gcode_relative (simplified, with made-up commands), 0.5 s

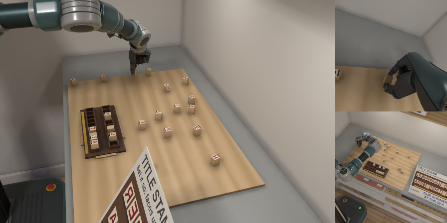R 572 84 60, -16 7 -98, 42 91 -1, 9, tips 15 28 124, 16 60 125, 6 44 72, -10 40 64, -21 39 57. Base. Camera 390 -1030 643, 23 78 -58, 96 -27 1

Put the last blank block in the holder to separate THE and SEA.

G91 G1 X-49.9 Y-67.4 Z44.3 A0.0 B0.4 C28.5 S0.0
M100 (index) 0.0 -0.9 -0.1
M100 (middle) 0.2 0.4 -4.8
M100 (ring) 0.2 -0.2 -4.9
M100 (little) -0.1 0.3 -3.8
